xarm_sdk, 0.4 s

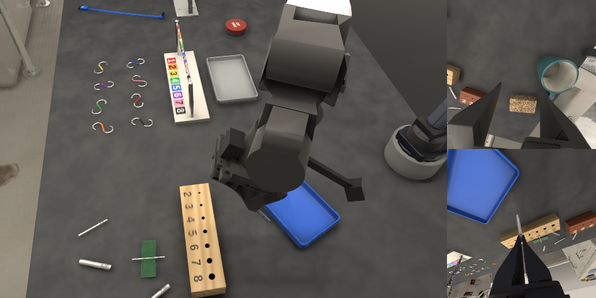R 358 25 89, 36 -10 -93, 44 89 8, 5. L 399 297 115, -3 -3 -100, 0 100 -3, 75. Camera 522 258 560, -26 -57 -78, -92 38 3
right.set_servo_cartesian([358.0, 25.4, 88.7, 175.4, 21.6, 151.9])
right.set_gripper_position(53)
left.set_servo_cartesian([398.9, 296.8, 115.4, -178.1, -2.0, 180.0])
left.set_gripper_position(850)

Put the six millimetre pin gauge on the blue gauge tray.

right.set_servo_cartesian([306.3, 17.4, 69.7, 175.9, 5.3, 149.3])
right.set_gripper_position(0)
left.set_servo_cartesian([398.9, 296.7, 115.4, -178.1, -2.0, 179.9])
